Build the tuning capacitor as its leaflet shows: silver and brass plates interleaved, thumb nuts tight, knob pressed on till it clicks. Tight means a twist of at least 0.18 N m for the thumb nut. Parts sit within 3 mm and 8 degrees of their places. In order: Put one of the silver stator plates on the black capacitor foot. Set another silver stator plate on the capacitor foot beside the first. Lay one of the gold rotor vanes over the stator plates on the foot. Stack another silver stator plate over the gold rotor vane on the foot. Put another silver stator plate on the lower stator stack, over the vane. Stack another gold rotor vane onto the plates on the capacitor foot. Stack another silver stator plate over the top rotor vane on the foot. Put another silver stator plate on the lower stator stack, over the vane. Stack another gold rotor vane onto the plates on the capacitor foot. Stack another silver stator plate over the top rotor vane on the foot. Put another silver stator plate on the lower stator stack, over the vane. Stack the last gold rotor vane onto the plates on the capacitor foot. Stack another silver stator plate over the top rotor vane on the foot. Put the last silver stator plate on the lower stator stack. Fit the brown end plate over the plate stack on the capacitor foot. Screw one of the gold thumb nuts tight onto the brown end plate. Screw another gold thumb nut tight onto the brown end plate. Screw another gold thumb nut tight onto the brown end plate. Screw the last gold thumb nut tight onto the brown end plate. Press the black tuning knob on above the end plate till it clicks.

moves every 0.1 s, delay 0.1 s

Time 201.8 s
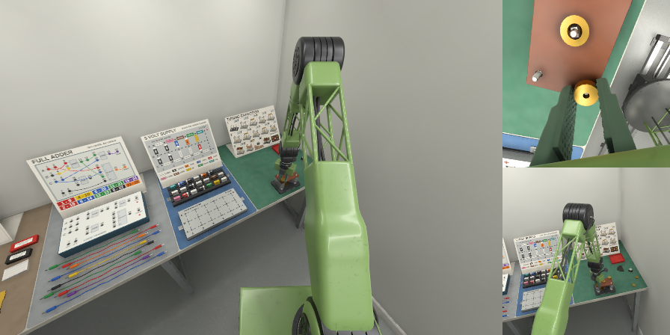C544 R547713441500600500583500445024e547540403 E499544

R500500500500542500500
R500500500500541500500
R500500500500541500500
R500500500500542500500
R500500500500542501500
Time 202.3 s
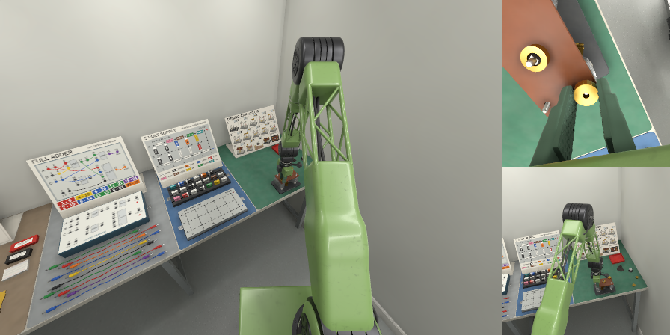C544 R547713440500600500520500402024e547540403 E499544

R500500500501541500500
R500500500500541500500
R500500500500542500500
R500500500500542500504
R500500500500542500500
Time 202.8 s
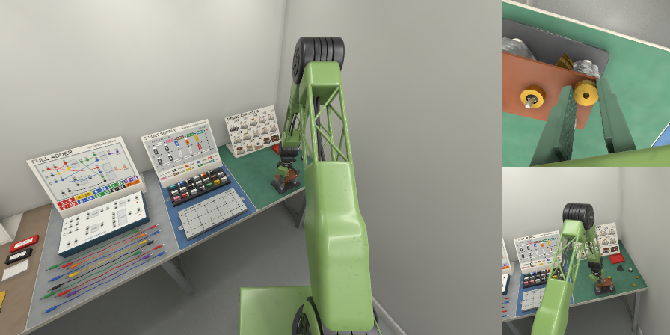C544 R547713440500600500452500413024e547540403 E499544

R500500500500542500500
R500500500500539500500
R500500500500524500500
hold
hold
